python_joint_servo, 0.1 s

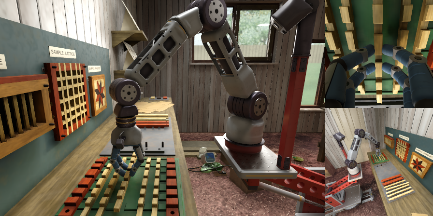R joints -30 33 102 0 45 30, 771 274 919, 0 0 -100, 100 -1 0, 9, tips 18 -13 146, 18 12 146, -18 12 146, -18 -13 146. Torso joints 395. Camera 657 808 1245, 1 -97 -23, -100 -1 0
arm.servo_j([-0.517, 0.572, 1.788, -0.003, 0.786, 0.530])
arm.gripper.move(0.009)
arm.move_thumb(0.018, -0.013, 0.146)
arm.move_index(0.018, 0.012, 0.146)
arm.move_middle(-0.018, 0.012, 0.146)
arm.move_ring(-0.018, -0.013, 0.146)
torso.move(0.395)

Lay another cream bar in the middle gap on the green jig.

arm.servo_j([-0.516, 0.589, 1.796, 0.005, 0.757, 0.529])
arm.gripper.move(0.000)
arm.move_thumb(0.018, -0.005, 0.143)
arm.move_index(0.018, 0.001, 0.141)
arm.move_middle(-0.018, -0.001, 0.141)
arm.move_ring(-0.018, -0.001, 0.141)
